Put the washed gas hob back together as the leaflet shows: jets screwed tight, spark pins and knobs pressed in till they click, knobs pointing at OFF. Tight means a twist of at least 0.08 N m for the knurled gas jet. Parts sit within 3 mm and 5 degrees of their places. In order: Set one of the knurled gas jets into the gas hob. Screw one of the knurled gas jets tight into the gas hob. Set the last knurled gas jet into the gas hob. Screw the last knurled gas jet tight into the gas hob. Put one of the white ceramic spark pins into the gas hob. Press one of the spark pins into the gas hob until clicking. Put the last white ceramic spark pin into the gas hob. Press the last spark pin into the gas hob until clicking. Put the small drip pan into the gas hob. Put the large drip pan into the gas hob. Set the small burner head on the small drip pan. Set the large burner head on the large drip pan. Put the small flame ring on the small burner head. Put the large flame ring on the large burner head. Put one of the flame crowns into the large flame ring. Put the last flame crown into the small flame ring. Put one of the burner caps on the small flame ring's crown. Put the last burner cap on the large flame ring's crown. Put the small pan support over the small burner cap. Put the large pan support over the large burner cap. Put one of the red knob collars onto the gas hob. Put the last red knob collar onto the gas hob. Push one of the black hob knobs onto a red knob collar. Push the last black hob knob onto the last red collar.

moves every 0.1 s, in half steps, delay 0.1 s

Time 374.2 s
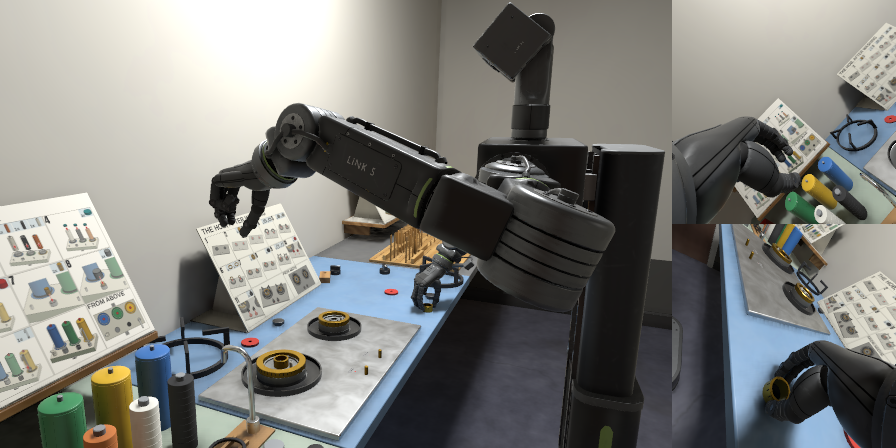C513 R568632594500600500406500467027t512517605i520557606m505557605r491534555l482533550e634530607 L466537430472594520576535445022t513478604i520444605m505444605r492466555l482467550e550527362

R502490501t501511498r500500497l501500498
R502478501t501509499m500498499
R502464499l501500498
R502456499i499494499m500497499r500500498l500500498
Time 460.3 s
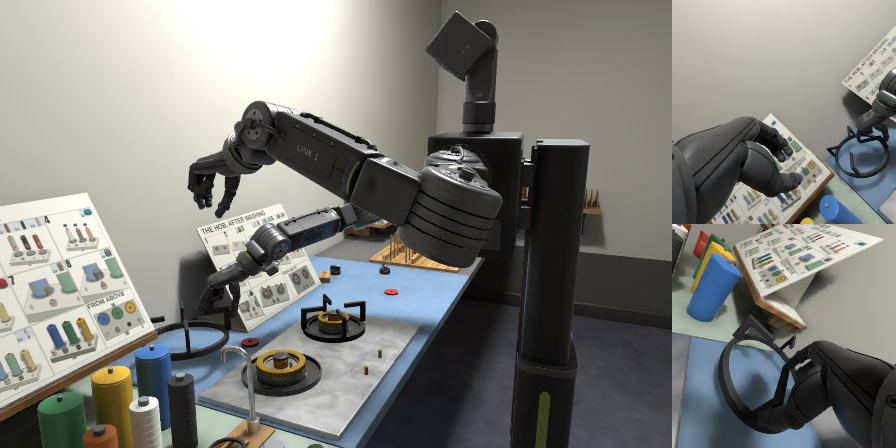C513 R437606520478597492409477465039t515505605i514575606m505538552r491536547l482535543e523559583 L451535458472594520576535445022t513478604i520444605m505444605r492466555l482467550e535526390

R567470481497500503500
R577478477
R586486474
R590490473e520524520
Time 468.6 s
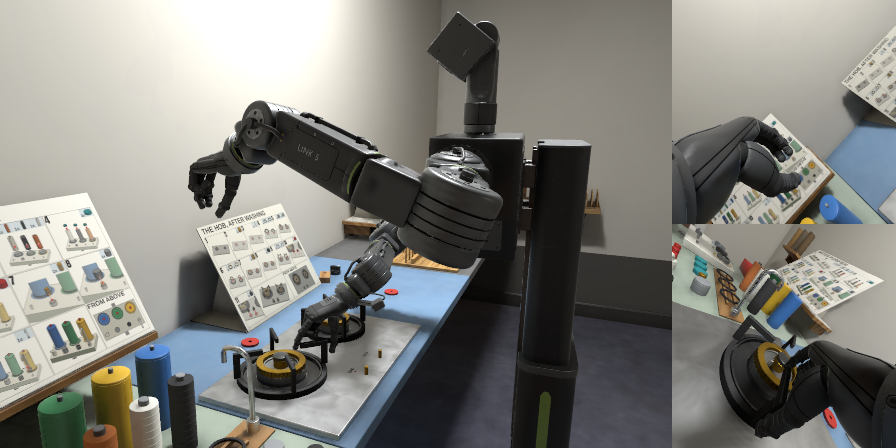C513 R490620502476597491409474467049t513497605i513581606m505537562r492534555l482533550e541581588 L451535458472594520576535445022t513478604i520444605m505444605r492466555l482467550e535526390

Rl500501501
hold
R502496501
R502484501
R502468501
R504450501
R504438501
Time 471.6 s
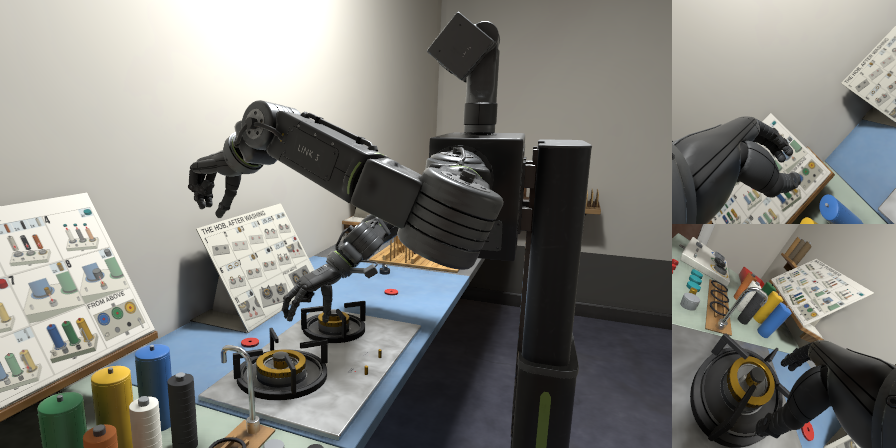C513 R484603508481598492412479458064t513502605i520578605m506580605r492534556l482533550e534568597 L451535458472594520576535445022t513478604i520444605m505444605r492466555l482467550e535526390

R400486593509466484500i500496500m500495500
R400492593508466486500
R401500591510464486500
R404514586510464486500
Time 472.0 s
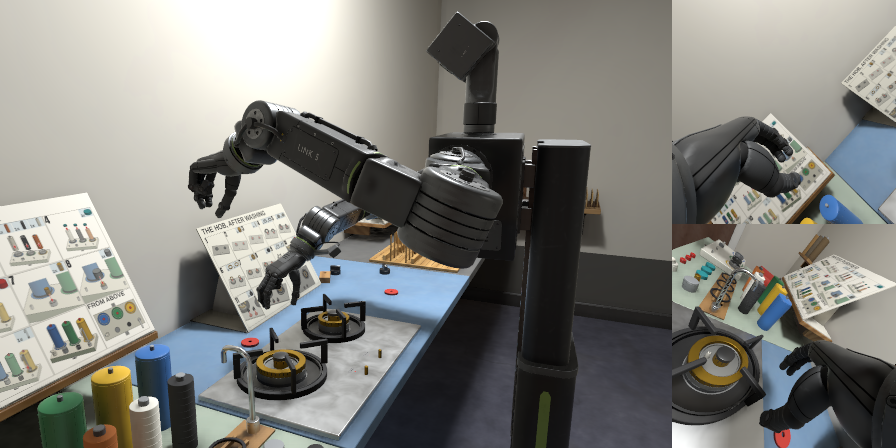C513 R466602525492600495421490439055t513506605i520573605m506574605r492534556l482533550e529552604 L451535458472594520576535445022t513478604i520444605m505444605r492466555l482467550e535526390

R411530577511464489500
R431560564508474492500
R450586547
R476594529502494499500
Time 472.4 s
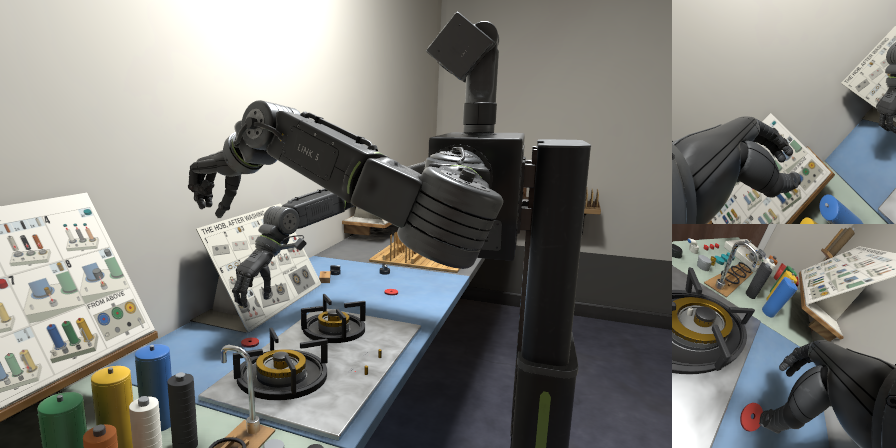C513 R451609538500600500434500425055t513506605i520573605m506573605r492534556l482533550e525552597 L451535458472594520576535445022t513478604i520444605m505444605r492466555l482467550e535526390

R492582512
R501552502
hold
R504506499499500502500
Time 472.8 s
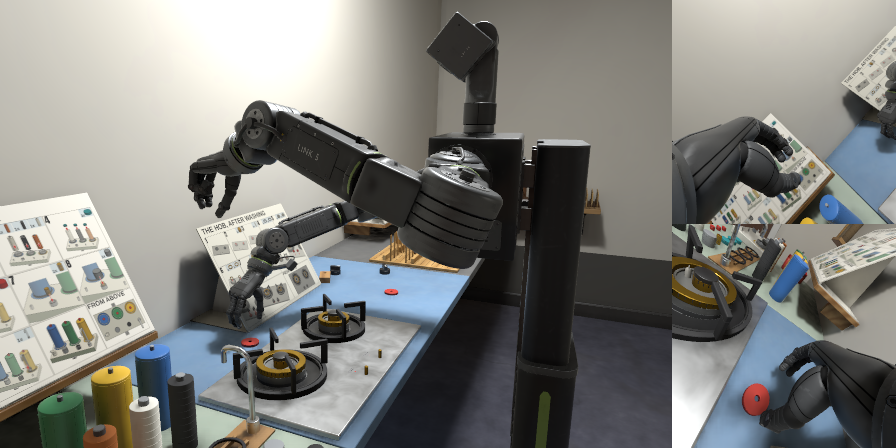C513 R448622541500600500435500424055t513506605i520573605m506573605r492534556l482533550e526558592 L451535458472594520576535445022t513478604i520444605m505444605r492466555l482467550e535526390

hold
hold
hold
hold
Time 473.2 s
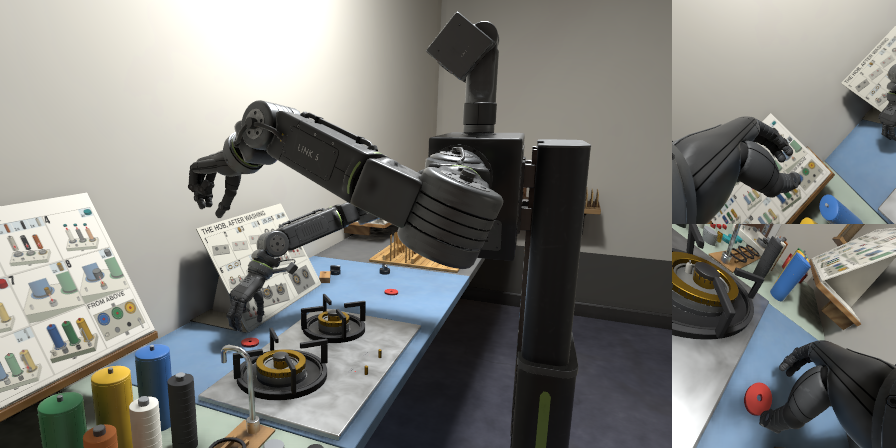C513 R449622540500600500435500424055t513506605i520573605m506573605r492534556l482533550e526558593 L451535458472594520576535445022t513478604i520444605m505444605r492466555l482467550e535526390

hold
R504520499
R504542499
R504556499
R504552501
R504534501
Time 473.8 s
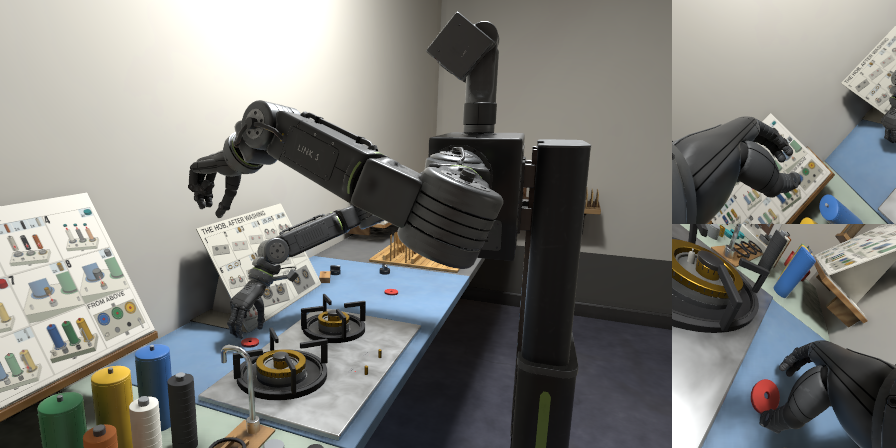C513 R449630540500600500435500424055t513506605i520573605m506573605r492534556l482533550e526563588 L451535458472594520576535445022t513478604i520444605m505444605r492466555l482467550e535526390

hold
hold
hold
hold
R502502501
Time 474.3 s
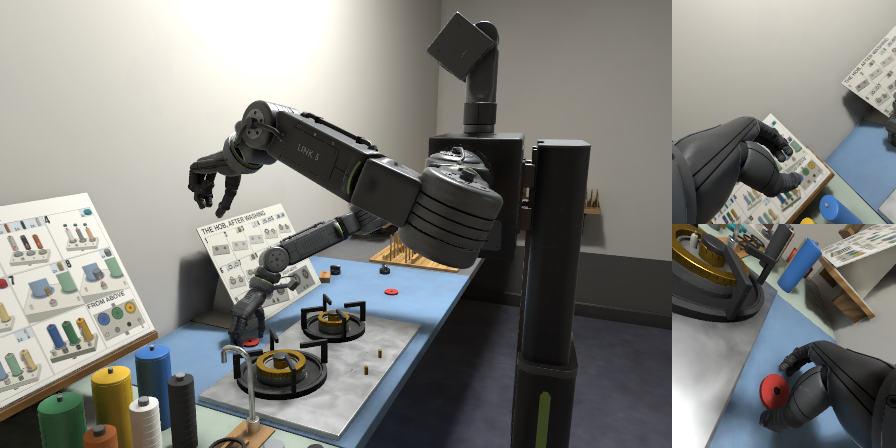C513 R449633540500600500435500424055t513506605i520573605m506573605r492534556l482533550e527564587 L451535458472594520576535445022t513478604i520444605m505444605r492466555l482467550e535526390

R502504501
R502508501
R504506501
R504504501
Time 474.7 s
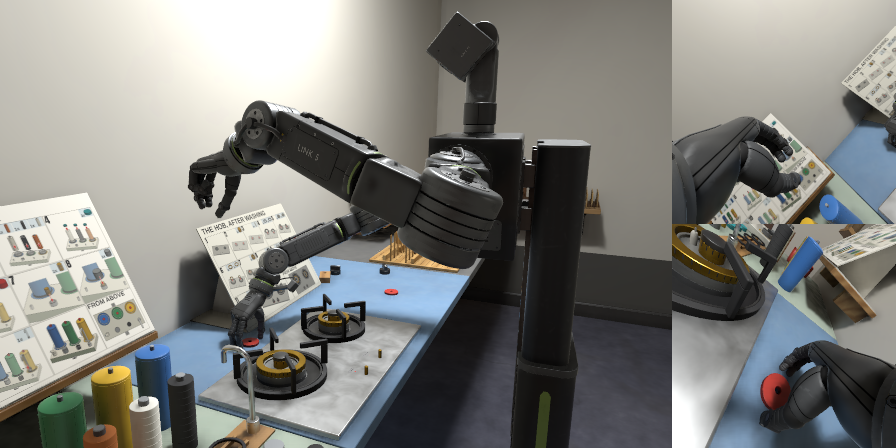C513 R449634540500600500435500424055t513505605i520573605m506573605r492534556l482533550e527564587 L451535458472594520576535445022t513478604i520444605m505444605r492466555l482467550e535526390

R504498501
Rt500501500
hold
hold
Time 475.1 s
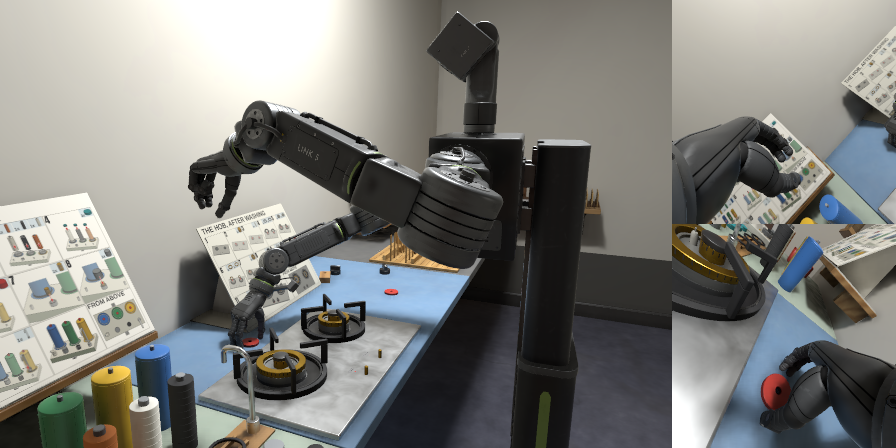C513 R449634540500600500435500424054t513506604i520573605m506573605r492534556l482533550e527564587 L451535458472594520576535445022t513478604i520444605m505444605r492466555l482467550e535526390

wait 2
Rm499499501
Rt500503500i500497500m499497500
Rt500505500i500495500m500495500
Ri500495500m500495500
Rt500505500i500495500m500495500
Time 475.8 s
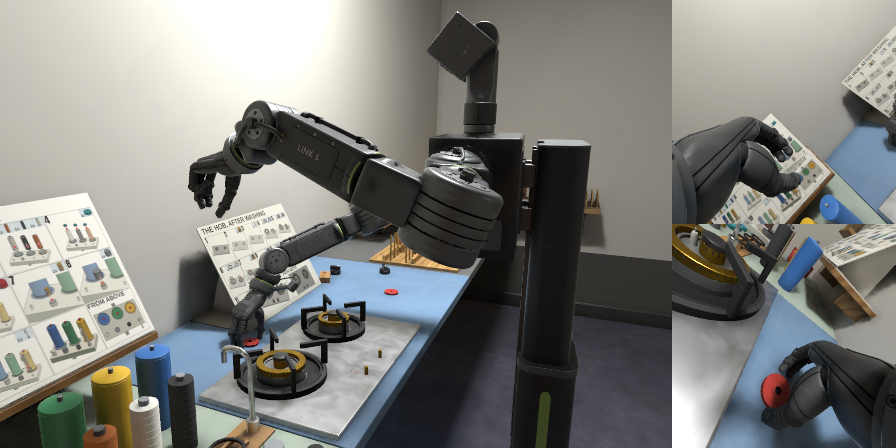C513 R449634540500600500435500424046t513510605i520568605m505569605r492534556l482533550e527564587 L451535458472594520576535445022t513478604i520444605m505444605r492466555l482467550e535526390

Rt500504500i500495500m500495500
Rt500504500i500495500m500495500
Rt500504500i500495500m500495500
Rt500499500i500495500m501500500
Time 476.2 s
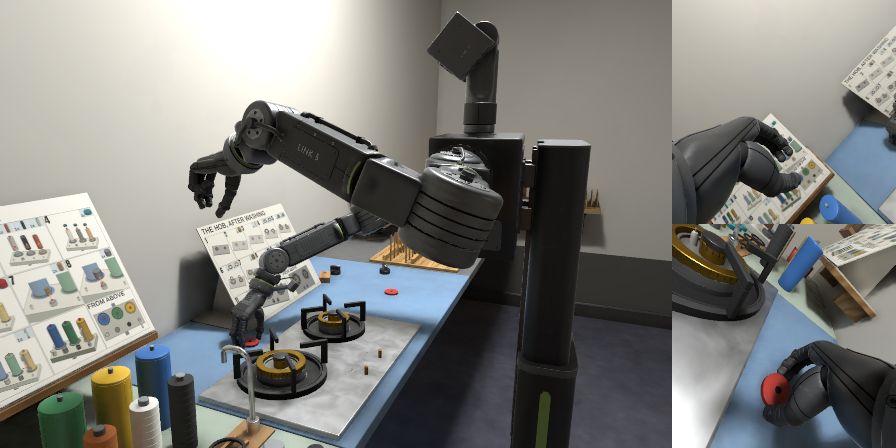C513 R449634540500600500435500424039t513512605i520563605m505565605r492534556l482533550e527564587 L451535458472594520576535445022t513478604i520444605m505444605r492466555l482467550e535526390

Rt500501500i500499500m500499500
Rt500507499i500499499m500498499r500500499l501500499
Rr500500497l501500498
Ri500498499m500497499
Ri500497500l500500498
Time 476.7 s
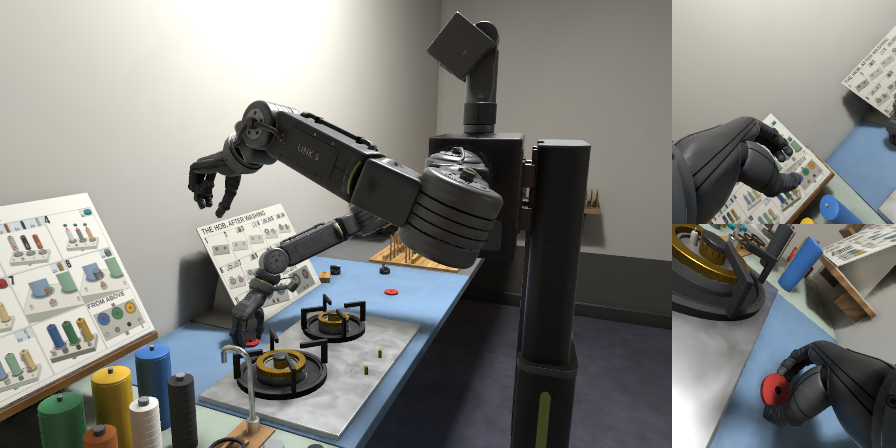C513 R449634540500600500435500424038t513513604i520563605m505564605r492534554l482533549e527564587 L451535458472594520576535445022t513478604i520444605m505444605r492466555l482467550e535526390

R504488501r500500498l500500498
R504478501r500500498l500500498
R501462502t501506500i499497500l500500498
R502454501
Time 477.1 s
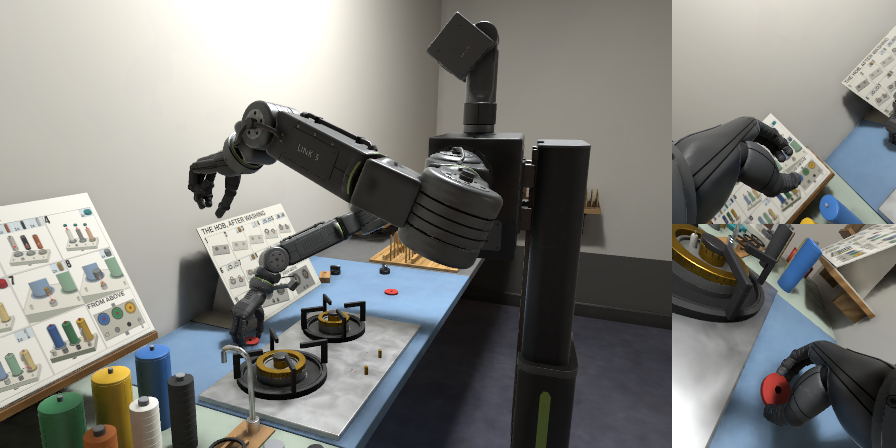C513 R449632540500600500435500424037t513513604i520563605m505564605r492533552l482533547e527563589 L451535458472594520576535445022t513478604i520444605m505444605r492466555l482467550e535526390

R504464501r500501499l500501499
R504480501
hold
hold
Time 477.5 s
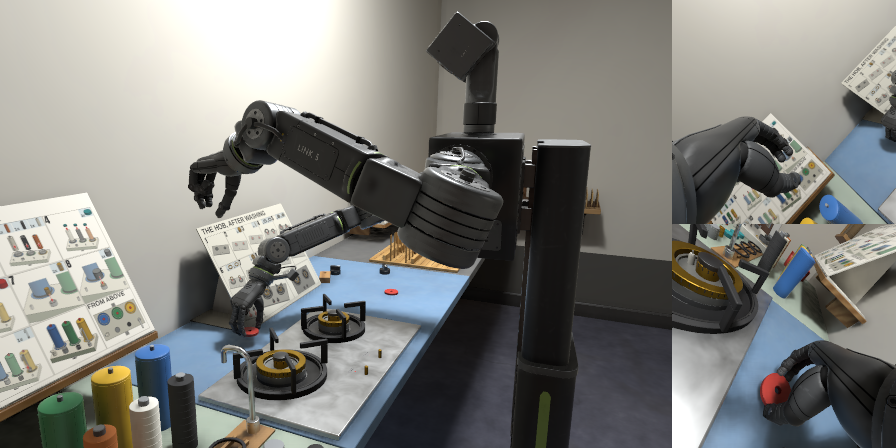C513 R449626540500600500435500424037t513513605i520563605m505564605r492534550l482534545e526561591 L451535458472594520576535445022t513478604i520444605m505444605r492466555l482467550e535526390

hold
R502472501
R506442500
R519412491
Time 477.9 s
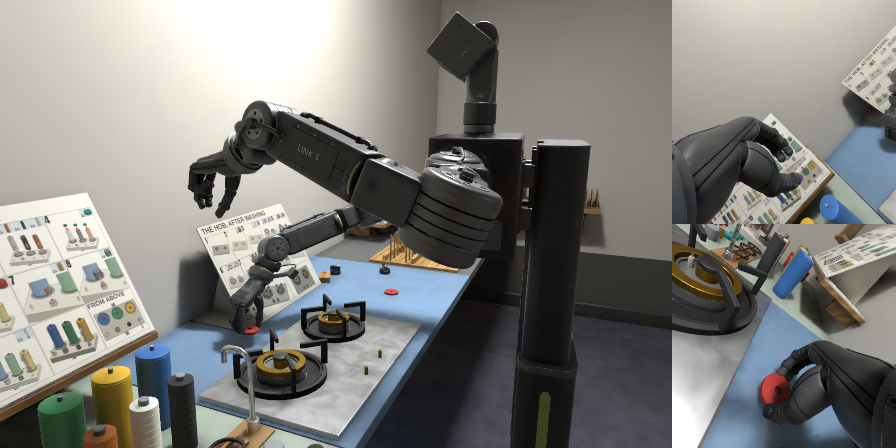C513 R449622540500600500435500424037t513513605i520563605m505564605r492534550l482534545e526559593 L451535458472594520576535445022t513478604i520444605m505444605r492466555l482467550e535526390

R537400479e500448548
R562410463501500498500
R583428452
R601452442499500496500
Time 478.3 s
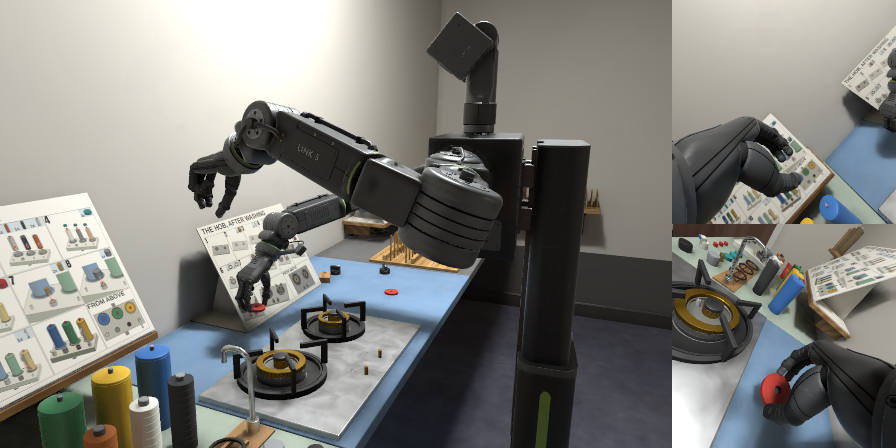C513 R458607535500600501435500424037t513513605i520563605m505564605r492534550l482534545e527551602 L451535458472594520576535445022t513478604i520444605m505444605r492466555l482467550e535526390

R606466438
R611480435
R611488433e505506503
R611494433499500498500
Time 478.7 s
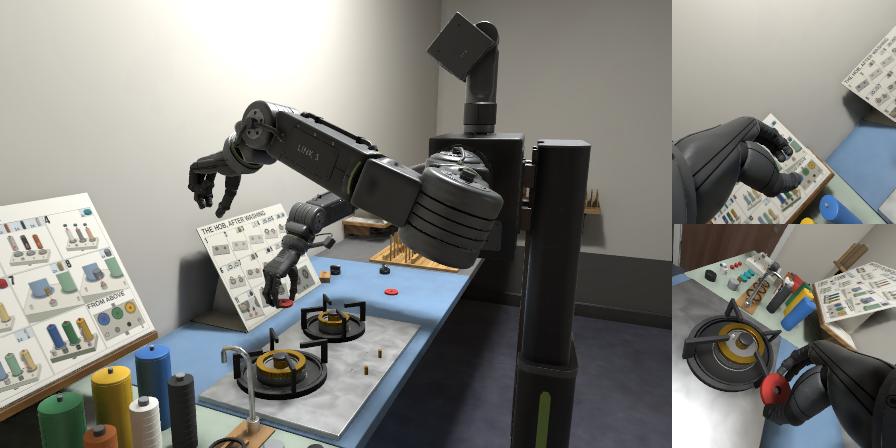C513 R477602523500600500435501424037t513513605i520563605m505564605r492534550l482534545e529551605 L451535458472594520576535445022t513478604i520444605m505444605r492466555l482467550e535526390

R611498433
R611504433499500496500
R611508433
R611512435
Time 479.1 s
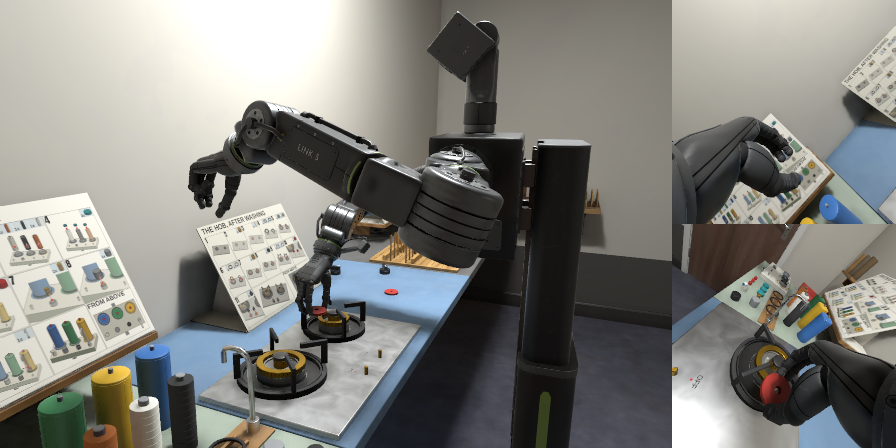C513 R496603511502600500434501424037t513513605i520563605m505564605r492534550l482534545e530556602 L451535458472594520576535445022t513478604i520444605m505444605r492466555l482467550e535526390

R608518436499498498500e499546458
R603534441e502550453
R591550448e510556455
R564560463499500498500e518552465
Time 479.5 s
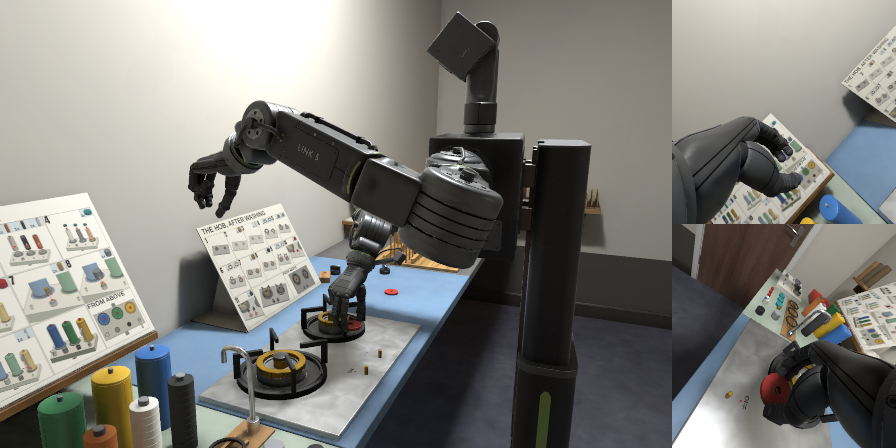C513 R514608500503600500435502424037t513513605i520563605m505564605r492534550l482534545e530565594 L451535458472594520576535445022t513478604i520444605m505444605r492466555l482467550e535526390

R534560480e518540480
R514544495
hold
hold
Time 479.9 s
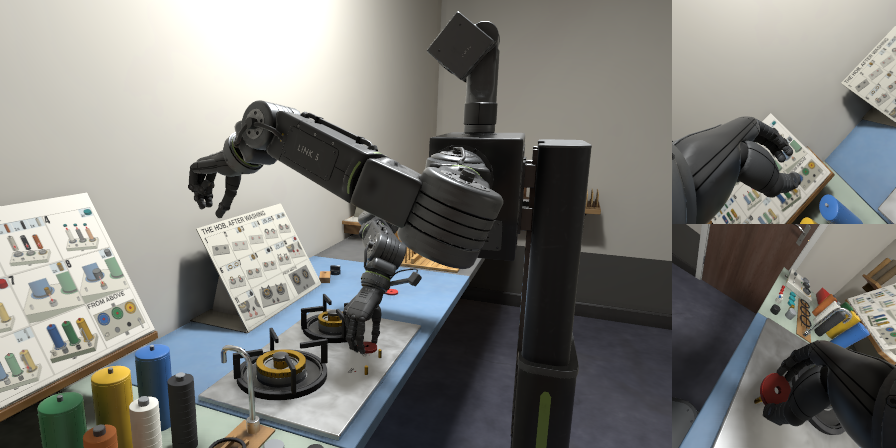C513 R518617497504600499435502424037t513513605i520563605m505564605r492534550l482534545e533570592 L451535458472594520576535445022t513478604i520444605m505444605r492466555l482467550e535526390

hold
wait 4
R500516500499500502500
R500532500
R501542502
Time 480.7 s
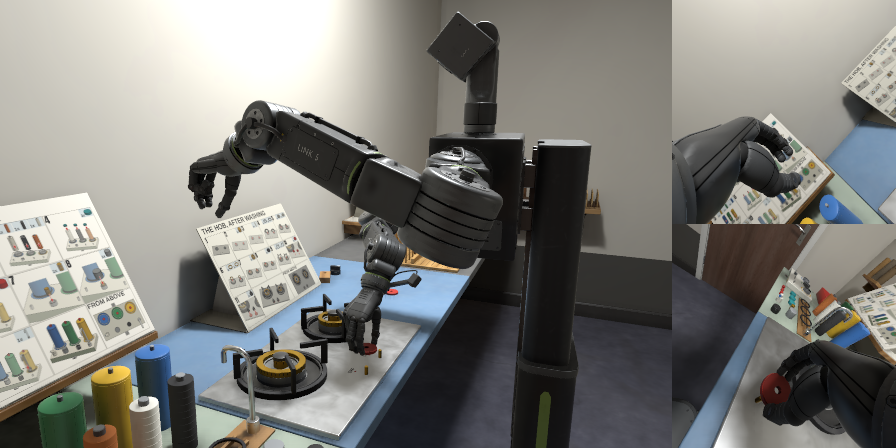C513 R518618497503600499435501424037t513513605i520563605m505564605r492534550l482534545e534572591 L451535458472594520576535445022t513478604i520444605m505444605r492466555l482467550e535526390

R503540503
R501526502
R502512501
R502502501t499506499m500497500r500501499
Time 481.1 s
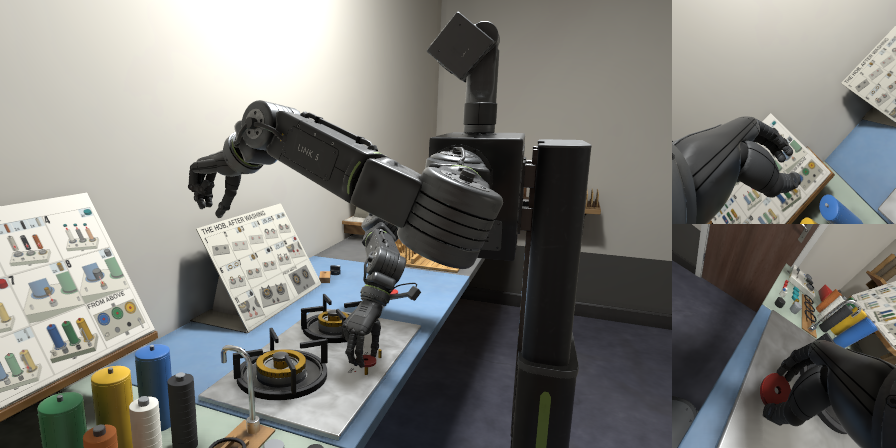C513 R518625498503600499435501424037t513513605i520563605m505564605r492534550l482534545e536574591 L451535458472594520576535445022t513478604i520444605m505444605r492466555l482467550e535526390

hold
hold
R504502501
R504506501498500501500
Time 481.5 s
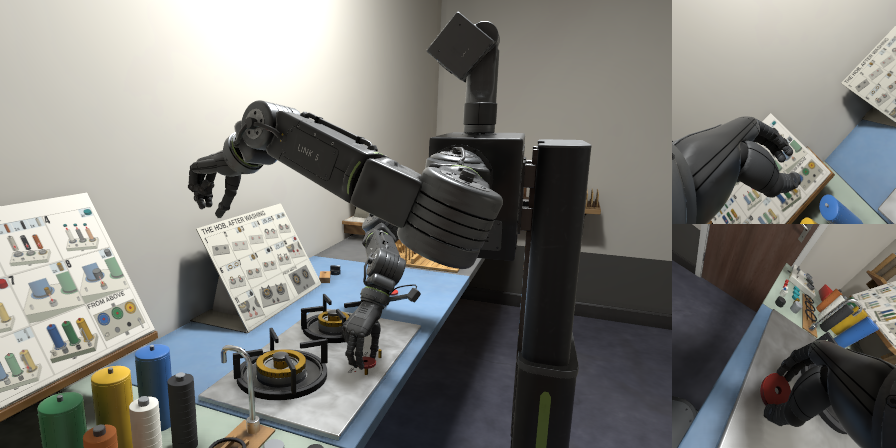C513 R518625498503600499435501424037t512513605i520563605m505564605r492535550l482534545e536574591 L451535458472594520576535445022t513478604i520444605m505444605r492466555l482467550e535526390

R504508501
R504510501
R504510501
R504510501t502506499
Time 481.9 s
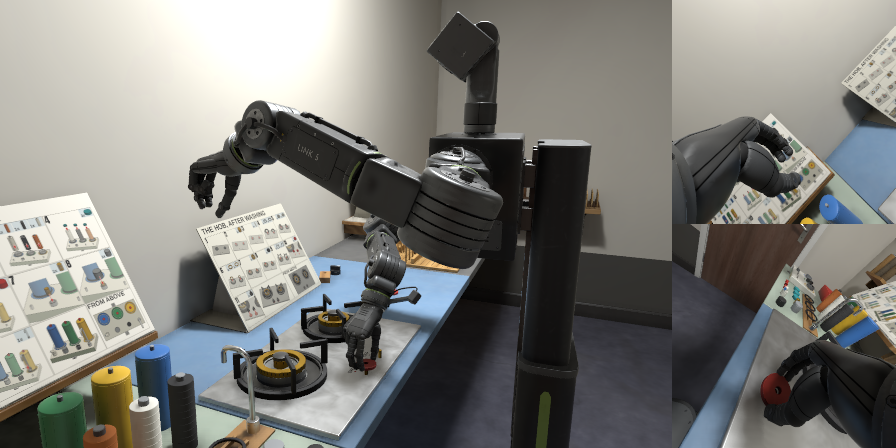C513 R518626498503600498435500424037t512513605i520563605m505564605r492535550l482534545e537575592 L451535458472594520576535445022t513478604i520444605m505444605r492466555l482467550e535526390

R502510501
R502510501
R502512501
R502512501
